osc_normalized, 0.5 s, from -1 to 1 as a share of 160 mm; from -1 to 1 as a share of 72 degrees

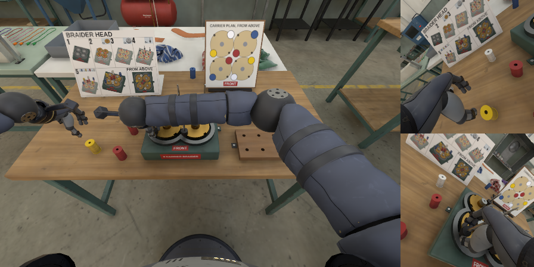R 506 168 103, -1 3 -100, 100 -5 -1, 18, tips 15 31 124, 24 64 125, 6 63 126, -10 43 56, -22 42 51. L 519 441 107, -1 0 -100, -98 -21 1, 45, tips 15 -17 124, 24 -76 126, 6 -76 125, -10 -40 66, -21 -39 60. Base. Head 0 52. Camera 126 1 571, 62 0 -78, 0 -100 0

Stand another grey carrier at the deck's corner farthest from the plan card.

[-0.001, 0.005, -0.026, 0.000, 0.000, 0.000, 0.94, -0.013, -0.063, 0.028, 0.005, 0.032, 0.015, 0.003, 0.037, 0.018, 0.000, 0.000, 0.000, 0.000, 0.000, 0.000, -0.015, -0.012, -0.011, 0.000, -0.001, 0.014, -0.03, 0.000, 0.022, 0.000, 0.000, -0.029, 0.000, 0.000, -0.028, 0.001, 0.000, 0.000, 0.000, 0.000, 0.000, 0.000, 0.000, 0.000, 0.000, 0.000, 0.000]
